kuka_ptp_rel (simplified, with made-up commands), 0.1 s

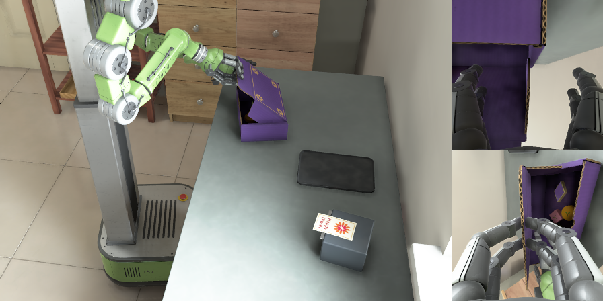R joints -53 -46 37 123 111 92 20, 394 -50 213, 81 1 -59, -59 -1 -81, 0, tips 18 -11 145, 18 2 144, -18 2 145, -18 -11 146. L joints -36 -31 8 117 119 55 130, 457 92 114, 89 2 -46, -2 100 0, 126, tips 18 74 147, 18 -74 147, -18 -74 147, -18 74 147. Torso joints 806. Base. Camera 314 -1572 1208, 2 75 -66, 100 -3 -1

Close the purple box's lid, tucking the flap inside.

L: PTP_REL {A1 -1.13, A2 -0.52, A3 0.44, A4 0.71, A5 -1.09, A6 2.50, A7 -0.56}
